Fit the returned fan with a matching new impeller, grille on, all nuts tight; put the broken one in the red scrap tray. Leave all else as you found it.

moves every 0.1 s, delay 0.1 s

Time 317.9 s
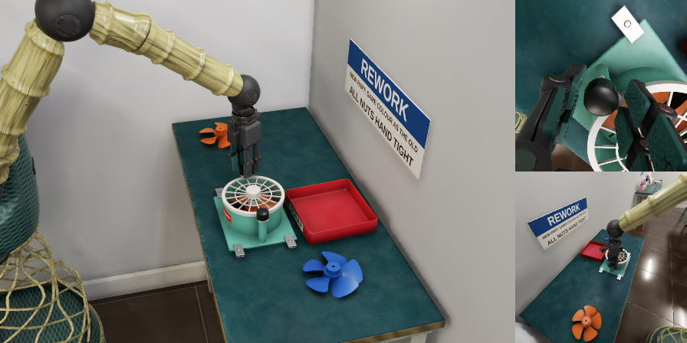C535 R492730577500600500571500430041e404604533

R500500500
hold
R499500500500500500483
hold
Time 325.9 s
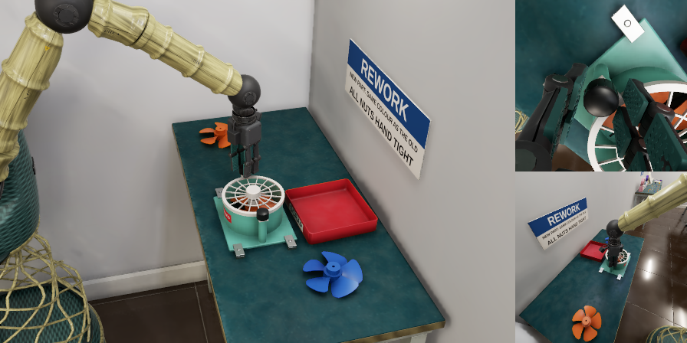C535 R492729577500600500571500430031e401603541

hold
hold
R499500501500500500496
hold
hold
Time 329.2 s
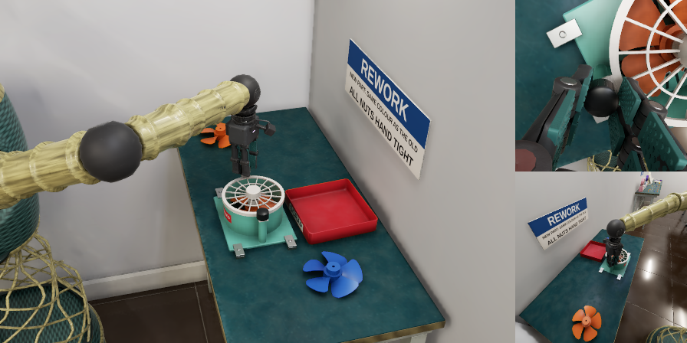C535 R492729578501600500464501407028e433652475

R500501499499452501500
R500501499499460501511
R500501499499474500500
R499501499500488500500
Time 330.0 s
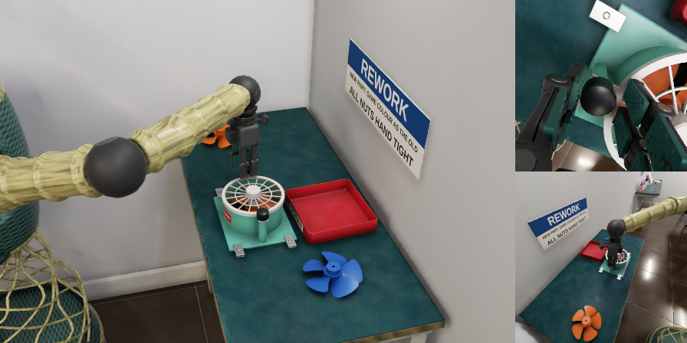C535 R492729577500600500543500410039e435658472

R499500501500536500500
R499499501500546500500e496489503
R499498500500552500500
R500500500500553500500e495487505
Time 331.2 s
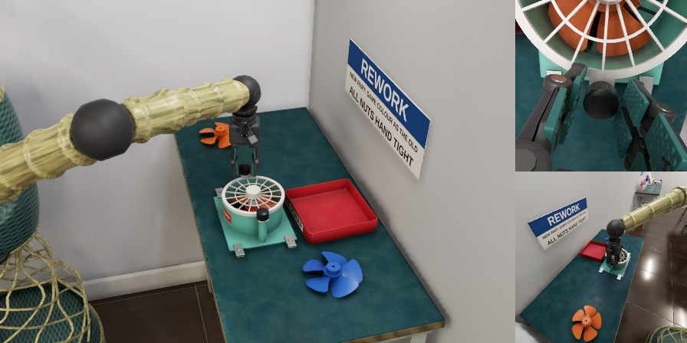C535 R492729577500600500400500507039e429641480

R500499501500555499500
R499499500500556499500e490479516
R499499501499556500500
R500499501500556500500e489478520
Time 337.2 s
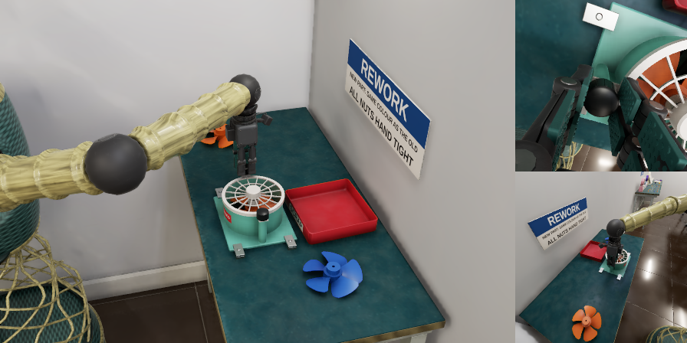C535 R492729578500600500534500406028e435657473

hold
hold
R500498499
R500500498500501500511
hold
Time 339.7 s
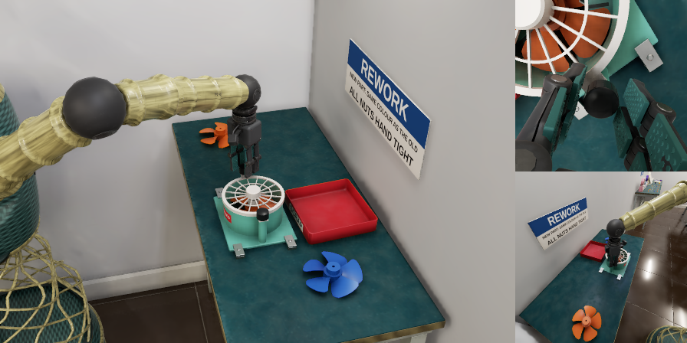C535 R492729577500600500430500571039e425632487

R500499500500556500500e487477522
R500499500500555500500e487478524
R500499501500556500500
R499499501499556500500e485476530
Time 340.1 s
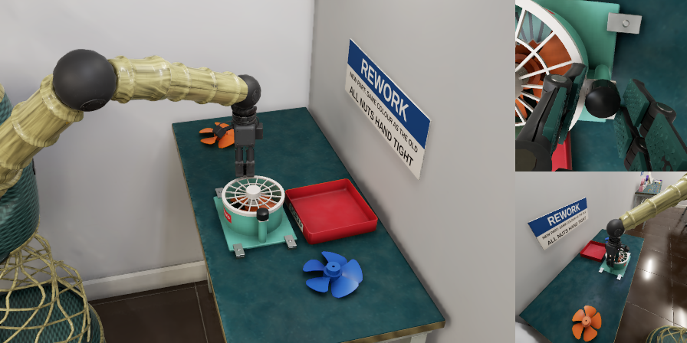C535 R492729577500600500505500600039e419622496

R499499501499556500500
R500500501500556499500e484479534
R500499501500556499500
R499499500500555500500e484482538
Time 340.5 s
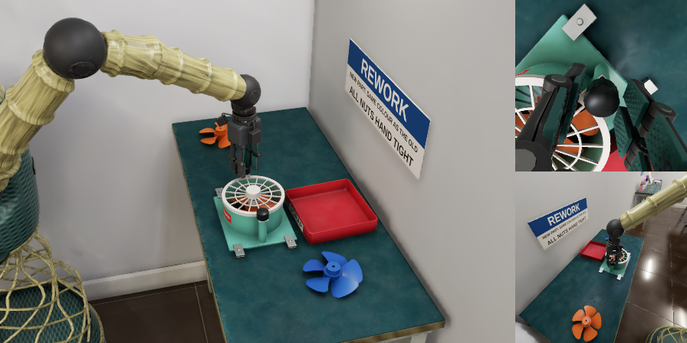C535 R492729578500600500578500562039e413612510

R499499500500556500500
R500500501500557500500e484487542
R499500501499556500500
R500500500499550500500e486493540
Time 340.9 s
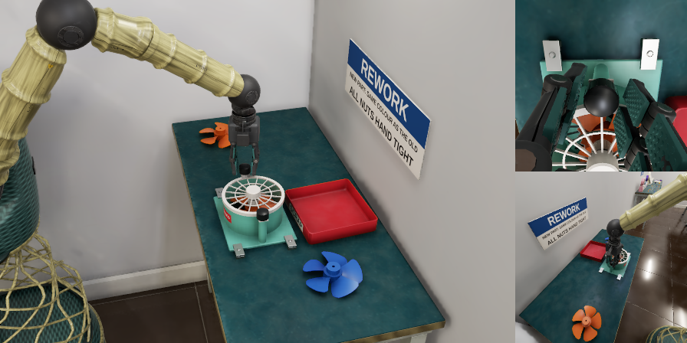C535 R492729578500600500599500484039e406605527

R500499501500540500500
R500500500500526500500e490497528
hold
R499500501500502500500
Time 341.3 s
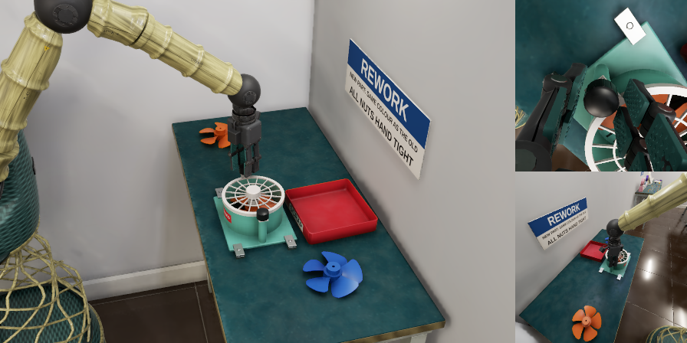C535 R492729577500600500572500431039e400603542

R499499500500500500485
hold
R500500501
hold
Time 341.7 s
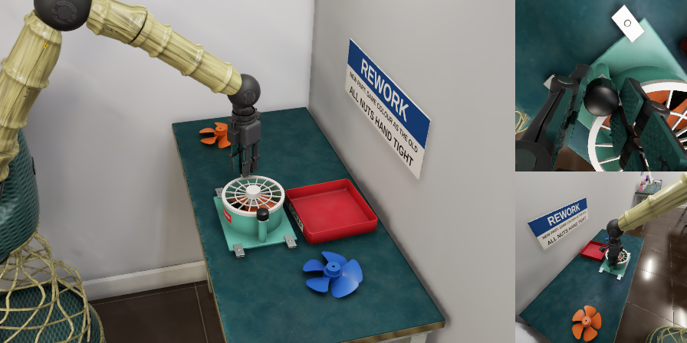C535 R492729577500600500571500429029e400602544

hold
R500500501500491500495
R500500501500478500500
R500500501500464500500
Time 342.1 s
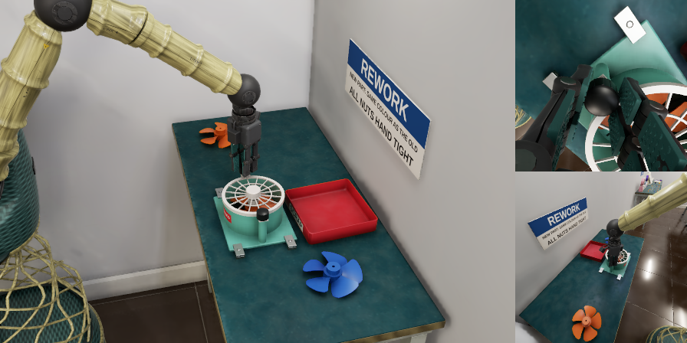C535 R492729577500600500577500436028e400603543

R500500501500452500500e514506459
R500500501501445500500
R500500500501443500500
R500499501501443500500e518515453
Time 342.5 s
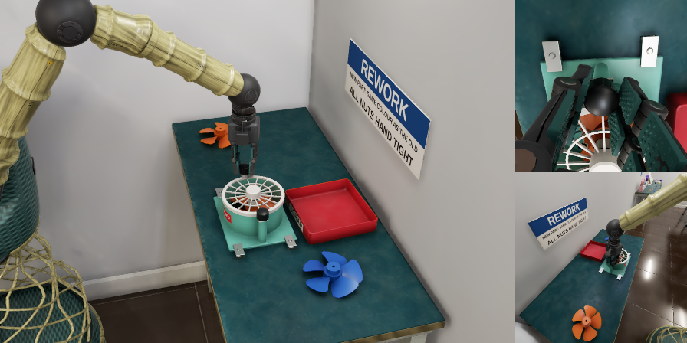C535 R492729577500600499600500502028e405605528

R500499501501444501500
R500499500501444501500e519521456
R500499500501443501500
R499499500501444501500e518524463
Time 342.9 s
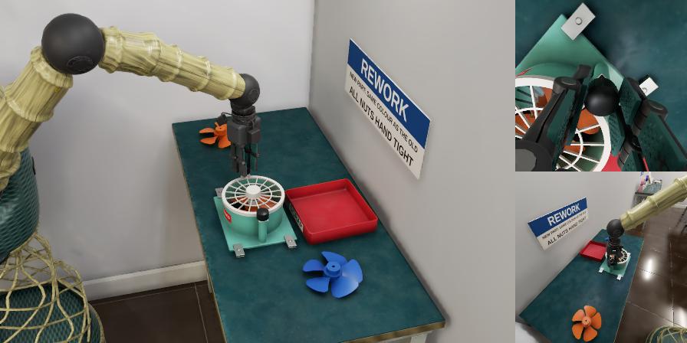C535 R492729578501600499565500576028e412612510

R499499500500444501500
R499499500500444501500e516526469
R499499500500444501500
R499499500500444501500e515526474
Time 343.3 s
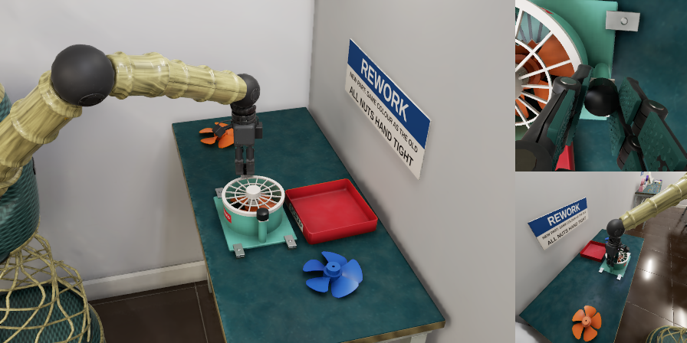C535 R492729578501600500487500599028e419621496

R499499499500444501500
R499498499500443501500e513525479
R499498499500443501500
R499498499500444501500e511523484
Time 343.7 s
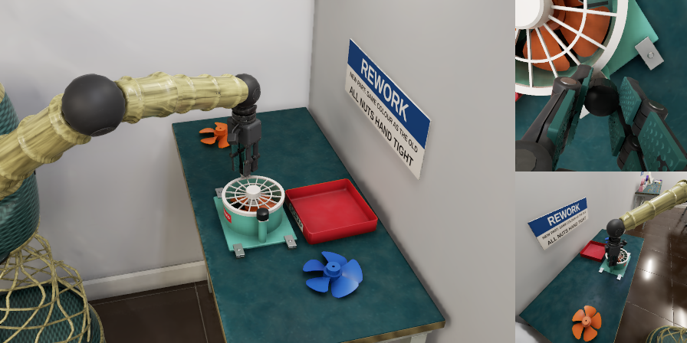C535 R492729578500600500418500557028e425632486

R499498499500444500500
R500498498500444500500e509521487
R500498498499446501500
R500498498499446500500e508519490
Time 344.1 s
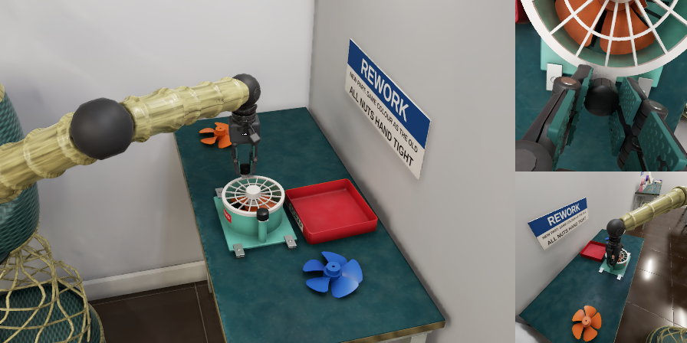C535 R492728578500600501403500478028e429641480

R500498498500447500500
R500498498500447500500e506517492
R500497498499447500500
R500497498499446500500e506515494
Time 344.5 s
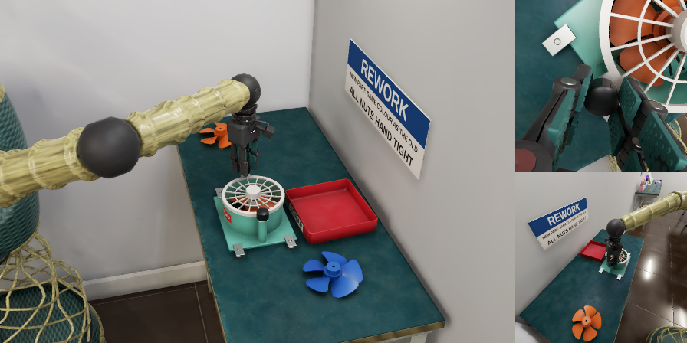C535 R492728578500600500448500415028e432649476

R500497498500446500500
R500497498500449500500
R500497498500457500500e503510497
R500497499500468500500
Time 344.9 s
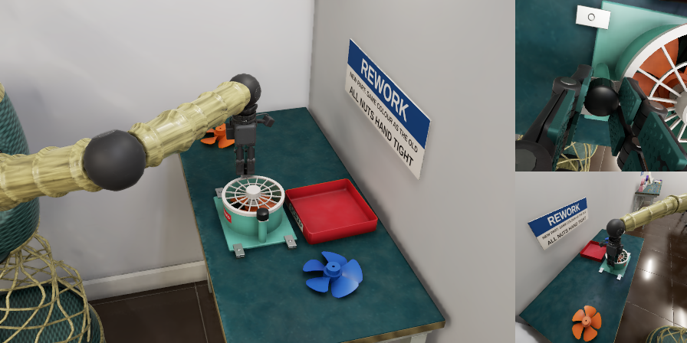C535 R492728578500600500521500402028e434655473

R500497499500483500500
hold
hold
R500499498
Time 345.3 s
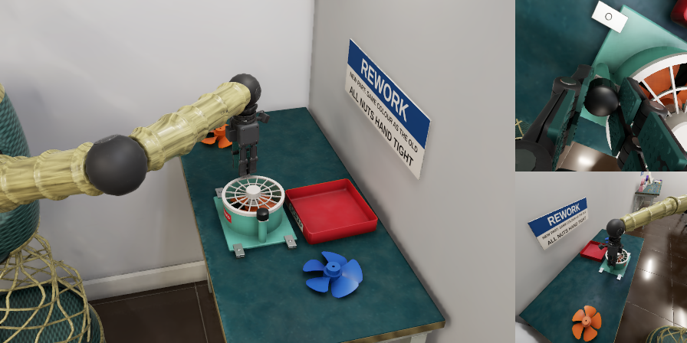C535 R492728578500600500543500410028e435657473

R500500498500500500510
hold
R500501499500501500500
hold
R499500502500503500500
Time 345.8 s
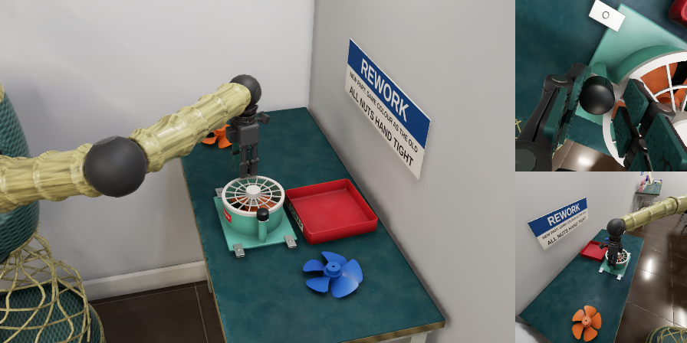C535 R492728577500600500542500409039e434657472

R499499501500514500500
R500499501500527500500e499495502
R500500501499540500500
R500500500499549500500e496488505
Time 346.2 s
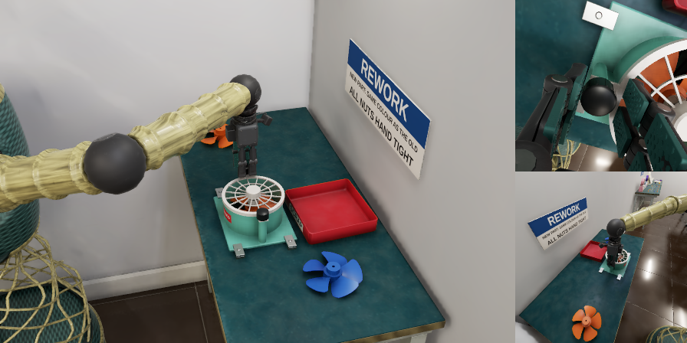C535 R492728577500600500523500403039e434656473

R499499500500553499500
R499499501500554499500e494486505
R499499501500554500500
R500500501500554500500e495485507
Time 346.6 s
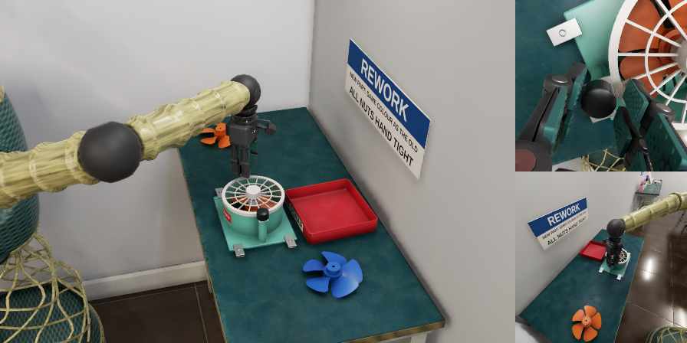C535 R492729577500600500450500413039e432650475

R500499500499554500500
R499499500500553500500e493482509
R500499501500554500500
R500499501500555500500e492482512
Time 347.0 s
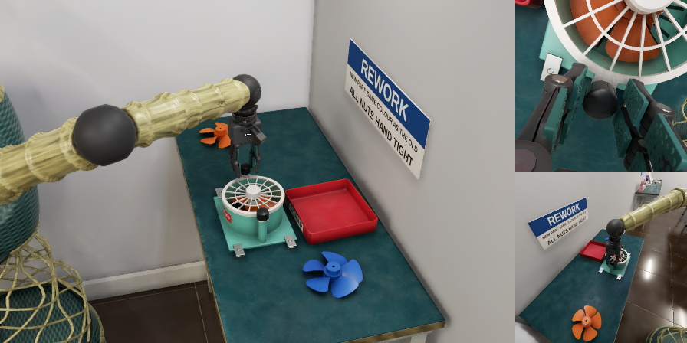C535 R492729577500600500403500475039e429643479

R500500501499556500500
R499500501499556500500e491479514
R499498500500557499500
R499499500500556499500e489478517
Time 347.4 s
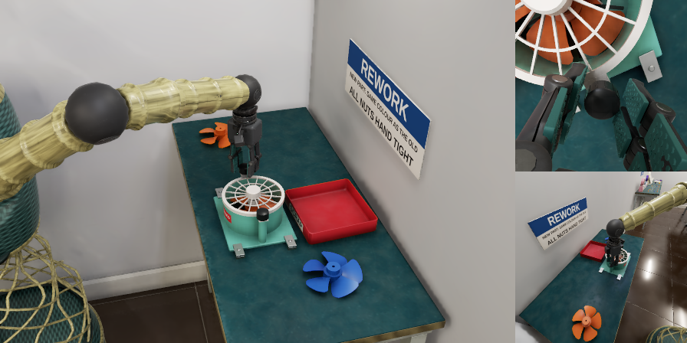C535 R492729578500600500416500555039e426634485

R500499501500556500500
R500500501500556500500e488478523
R500499501500556500500
R499499500500556500500e486477527
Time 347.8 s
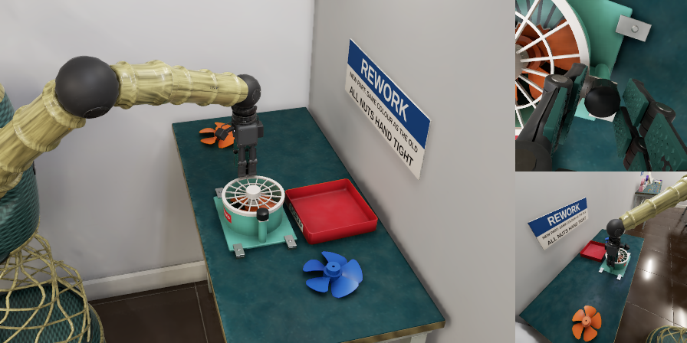C535 R492729578500600500485500599039e421624493

R499499500499556500500
R499500501499556500500e485477532
R500499501500556500500
R500499500500556500500e484480536
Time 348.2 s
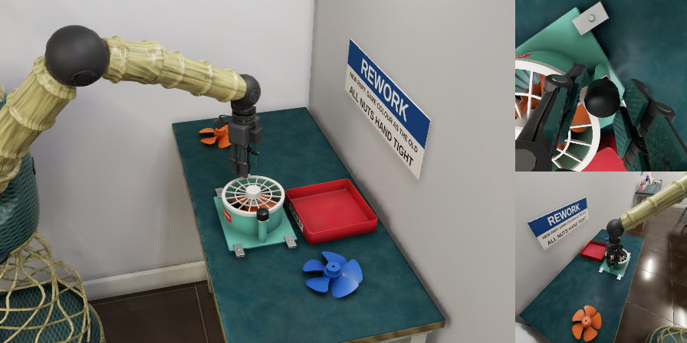C535 R492729578500600500563500578039e414614506

R500499500500556500500
R499500501499556499500e483484541
R499500501499556499500
R499499501500556500500
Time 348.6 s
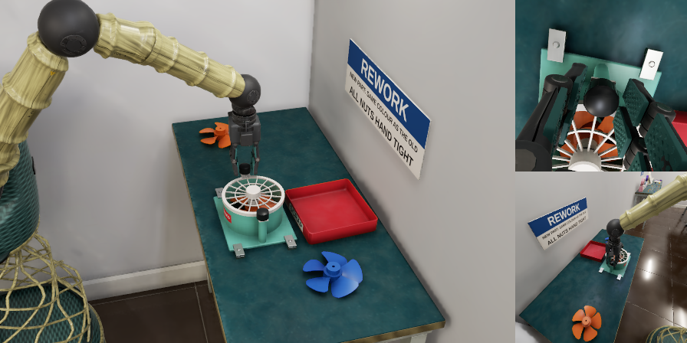C535 R492729577500600500600500505039e407606522

R500499501500549500500e486493539
R500500501500540500500
R500500500500526500500e490497529
R500500500500511500500
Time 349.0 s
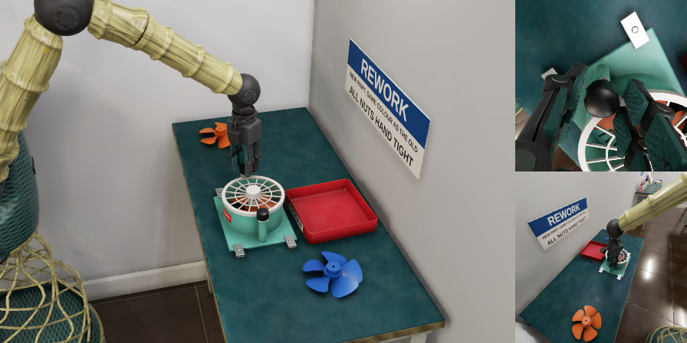C535 R492729578500600500577500437039e401603539

hold
R500500500500499500486
hold
hold
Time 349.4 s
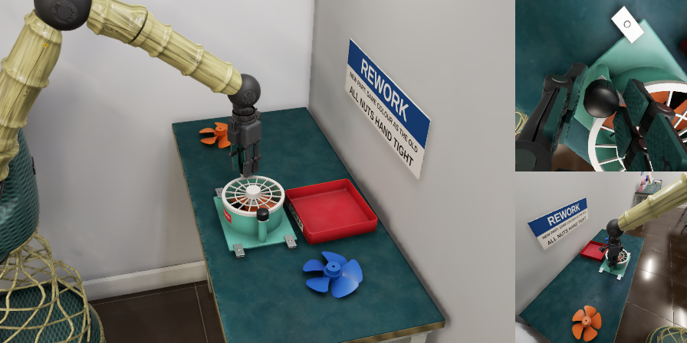C535 R492729577500600500571500429039e400602544

hold
hold
hold
hold
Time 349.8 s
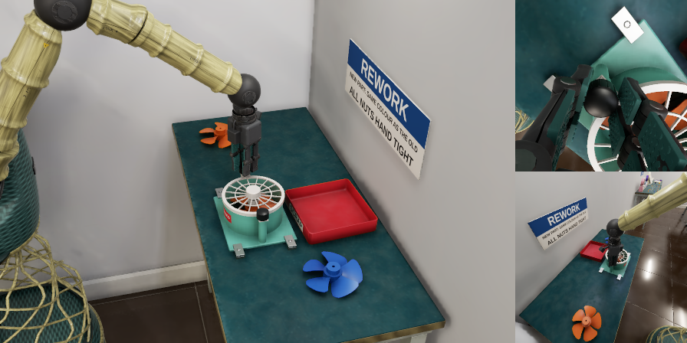C535 R492729577500600500571500430028e400602544

R499500500500492500495
R499500500500479500500
R499500500500464500500e510504470
R499500500500452500500
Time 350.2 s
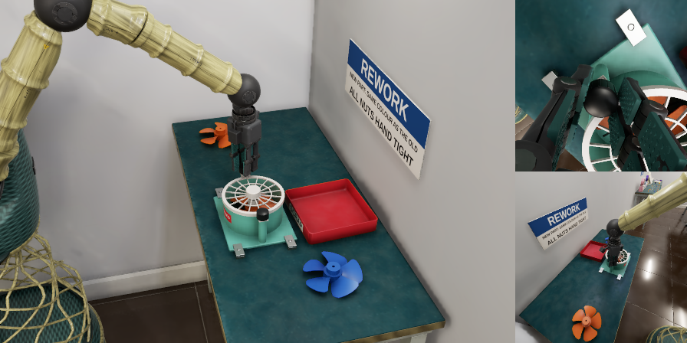C535 R492729577500600500580500440028e401603541

R499500500500445500500e517509454
R499500500500443500500
R500500500501444501500e518515454
R500499500501444501500e518519455
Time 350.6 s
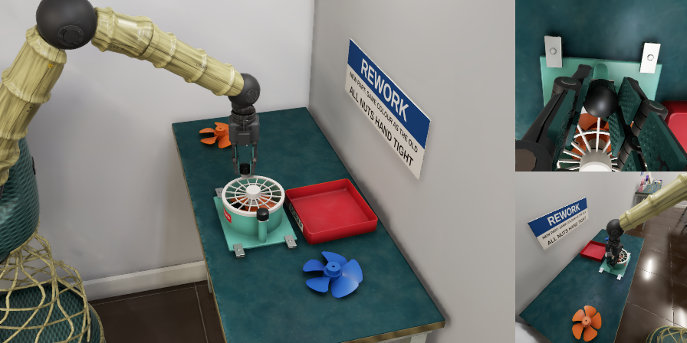C535 R492729578500600499599500513028e407606524

R500499499500444501500
R500499499500443501500e518522459
R500499499500443501500
R500499499500444501500e517525465
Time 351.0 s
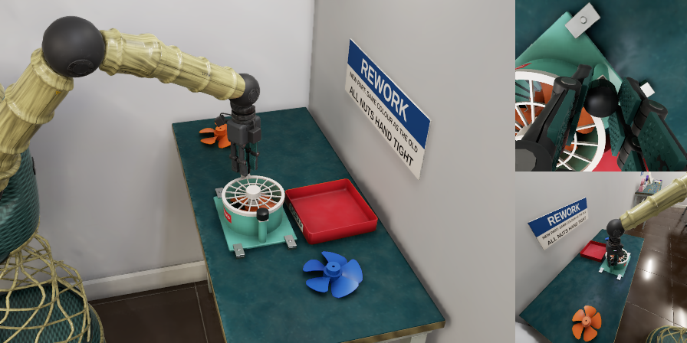C535 R492729578501600500557500582028e414614506

R500499499500444501500
R500499499500444501500e515525472
R500499499500444501500
R500499499500444501500e513525477
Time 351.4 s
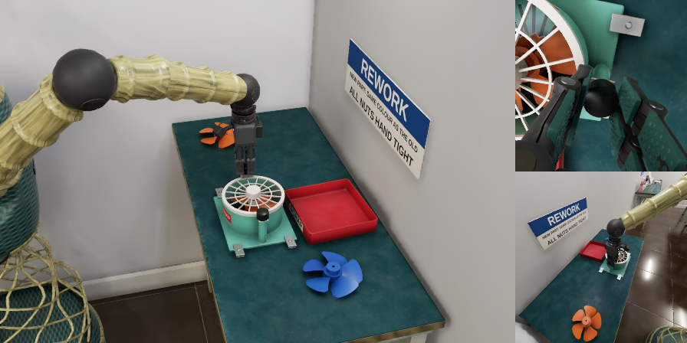C535 R492728578500600500477500597028e421624493

R500498499500444500500
R500498499500444500500e512524481
R500500500500443500500
R500501500500443501500e510523486
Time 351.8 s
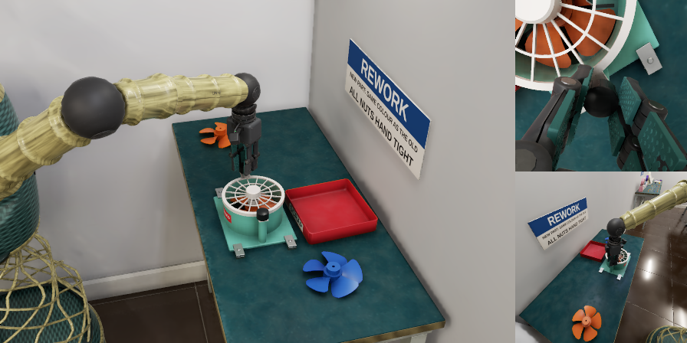C535 R492728578500600500412500548028e426634484

R500500500500444501500
R500500500500446500500e508520489
R499500500500446500500
R499500499500447500500e507518490
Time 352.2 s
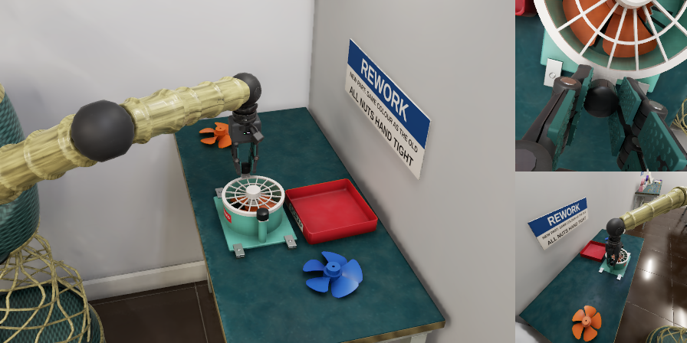C535 R492728578500600500405500468028e429643479

R499500500500446500500
R499500500500446501500e507517493
R499500500500446501500
R500500499500447500500
